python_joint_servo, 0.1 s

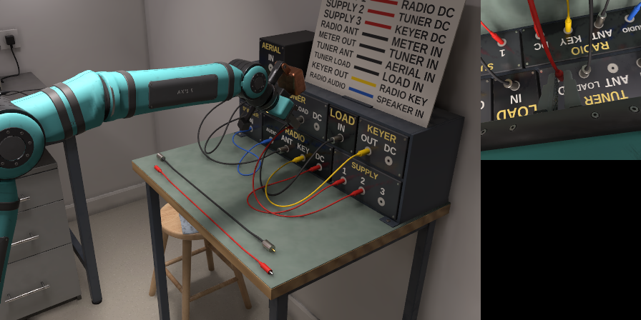R joints 3 15 81 -2 36 3, 977 -48 177, 73 -6 -68, 8 100 0, 10. Camera 15 -841 688, 62 64 -45, 72 -70 -1
arm.servo_j([0.047, 0.268, 1.417, -0.037, 0.634, 0.054])
arm.gripper.move(0.010)

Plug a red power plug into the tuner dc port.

arm.servo_j([0.048, 0.323, 1.364, -0.152, 0.642, 0.211])
arm.gripper.move(0.000)
